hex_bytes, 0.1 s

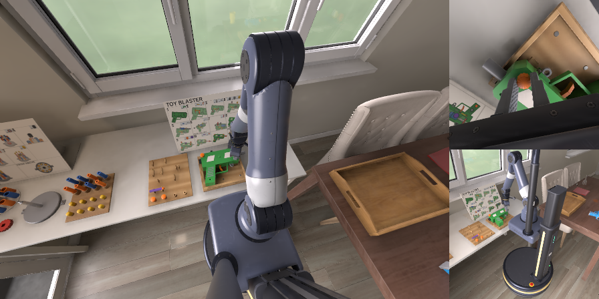R 62 693 395, 0 100 1, -27 1 -96, 22. Base. Head -13 58. Camera 1519, 0 85 53, 100 0 0

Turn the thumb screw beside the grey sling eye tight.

8018008008037EE818AC3800800800800800
